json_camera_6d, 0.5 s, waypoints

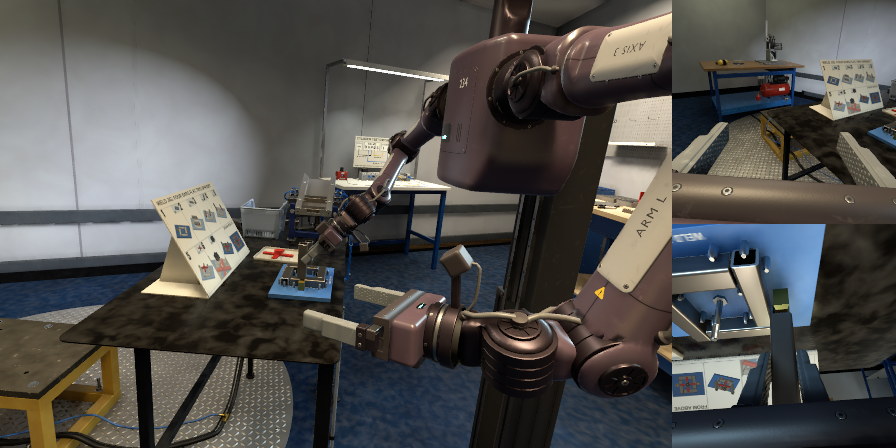R -84 96 1076, -73 66 18, -4 23 -97, 25. L 6 105 485, -84 -11 52, 53 -12 84, 110. Base. Camera 462, 7 -97 -23
{"right": {"position": [-0.084, 0.096, 1.076], "rotation": [0.681, 0.719, 0.140, -0.041, 0.228, -0.973], "gripper": 0.025}, "left": {"position": [0.006, 0.105, 0.485], "rotation": [0.034, -0.987, -0.157, 0.534, -0.115, 0.838], "gripper": 0.110}, "base": [0.000, 0.000, 0.000]}

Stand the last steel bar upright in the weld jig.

{"right": {"position": [-0.084, 0.103, 1.077], "rotation": [0.681, 0.718, 0.142, -0.039, 0.230, -0.972], "gripper": 0.000}, "left": {"position": [0.007, 0.105, 0.485], "rotation": [0.034, -0.987, -0.157, 0.534, -0.115, 0.838], "gripper": 0.110}, "base": [0.000, 0.000, 0.000]}
